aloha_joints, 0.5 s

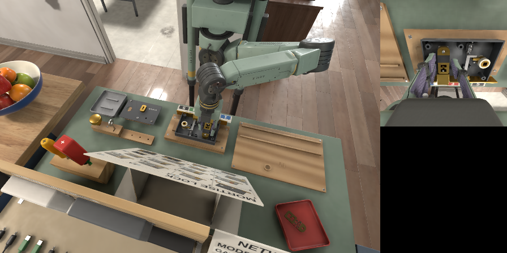R joints -81 107 70 135 64 92 122, 532 45 57, 0 0 -100, 0 -100 0, 35. Torso joints 604. Base. Camera 931 109 687, -51 -17 -84, -28 96 -2
[-1.408, 1.864, 1.221, 2.358, 1.122, 1.601, 2.130, 0.29, 0.604, 0.000, 0.000, 0.000]

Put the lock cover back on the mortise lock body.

[-1.362, 1.915, 1.137, 2.326, 1.030, 1.632, 2.084, 0.29, 0.604, 0.000, 0.000, 0.000]
